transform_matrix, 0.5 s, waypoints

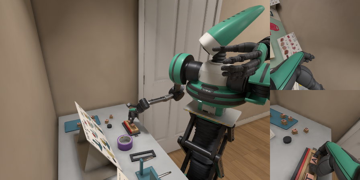R 219 -475 44, 25 -12 -96, -42 -91 0, 9, tips 16 29 124, 16 60 125, 7 45 62, -10 43 56, -22 41 51. L 426 130 634, 54 -84 -9, -82 -55 19, 96, tips 15 12 123, 21 -106 124, 4 -106 125, -13 -107 122, -28 -104 102. Base. Camera 929 277 718, -66 -65 -38, -70 72 -1
right matrix: 0.870 -0.424 0.253 0.219 -0.407 -0.906 -0.116 -0.475 0.279 -0.002 -0.960 0.044; gripper: 0.009; thumb: 0.016 0.029 0.124; index: 0.016 0.060 0.125; middle: 0.007 0.045 0.062; ring: -0.010 0.043 0.056; little: -0.022 0.041 0.051
left matrix: 0.202 -0.816 0.542 0.426 0.030 -0.548 -0.836 0.130 0.979 0.185 -0.086 0.634; gripper: 0.096; thumb: 0.015 0.012 0.123; index: 0.021 -0.106 0.124; middle: 0.004 -0.106 0.125; ring: -0.013 -0.107 0.122; little: -0.028 -0.104 0.102
base: 0.000 0.000 0.000

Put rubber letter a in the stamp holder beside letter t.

right matrix: 0.870 -0.423 0.253 0.219 -0.407 -0.906 -0.116 -0.475 0.278 -0.003 -0.960 0.044; gripper: 0.020; thumb: 0.015 0.021 0.124; index: 0.015 0.071 0.126; middle: 0.007 0.043 0.065; ring: -0.010 0.042 0.057; little: -0.021 0.040 0.053
